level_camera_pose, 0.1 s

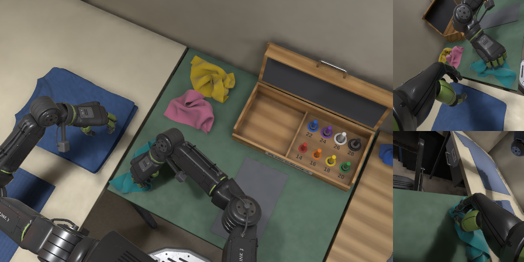R -219 1510 396, -1 100 1, -88 0 -47, 0, tips 17 47 120, 25 58 125, 4 55 124, -13 52 122, -28 54 109. L -347 1367 513, -1 100 0, -95 -1 -32, 35, tips 15 -22 125, 24 -71 125, 7 -72 125, -10 -40 66, -22 -39 60. Base. Camera 2371, -4 94 35, 100 4 0
R445877349499600501412500453000t500500500i500500500m500500500r500500500l500500500 L413842378499600500405499468035t500500500i500500500m500500500r500500500l500500500 B500500500

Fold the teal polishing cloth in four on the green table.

R446875349t503523487i495482492m501493497r500499500
